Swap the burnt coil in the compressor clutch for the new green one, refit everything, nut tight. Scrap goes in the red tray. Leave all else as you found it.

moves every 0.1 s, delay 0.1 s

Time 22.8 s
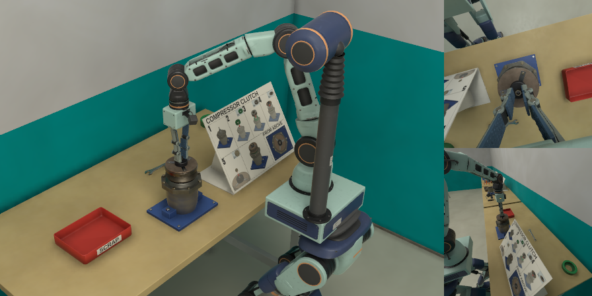C532 R467763663500600500432500427020e550665664

R500500500500551499500
R500500500500553499500
R500500500501553500500
R500500500501553500500
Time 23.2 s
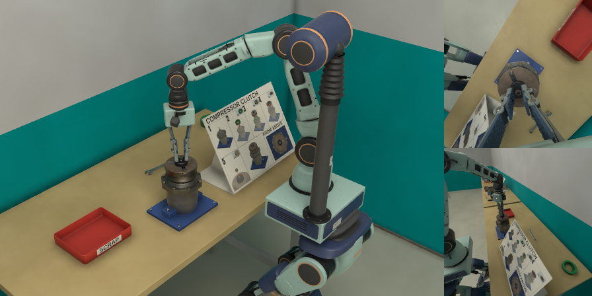C532 R467763663500600500400500494020e549665663

R500500500500553500500
R500500500500553500500
R500500500500553499500
R500500500500553499500
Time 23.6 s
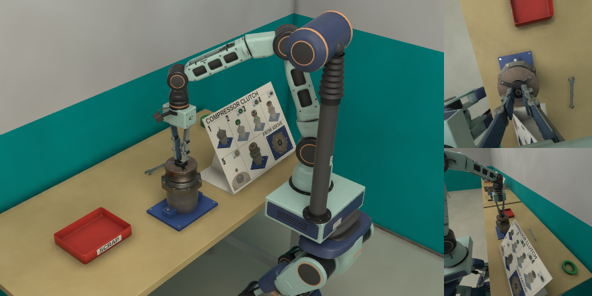C532 R467763662500600500427500568020e550664661

R500500500501553500500
R500500500501553500500
R500500500500553500500
R500500500500553500500
